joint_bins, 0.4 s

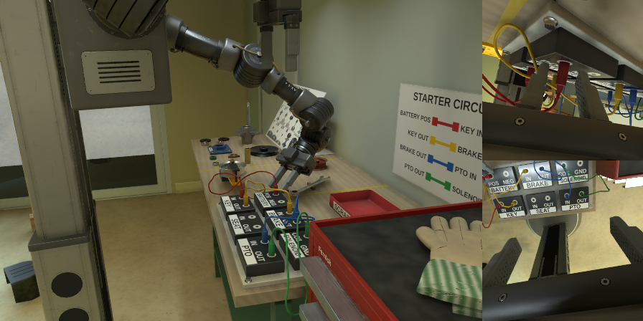R joints 140 26 -115 141 -54 27 -156, 344 -177 421, 0 0 -100, 0 -100 0, 110. L joints 72 -8 -142 35 -59 76 161, 442 68 62, -73 -31 -61, 39 -92 -1, 34. Torso joints 875. Base. Camera 54 -879 454, 27 92 -29, 96 -29 -3

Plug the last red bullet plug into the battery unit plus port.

128 128 128 128 128 128 128 255 147 130 117 134 129 143 127 79 128 128 128 128
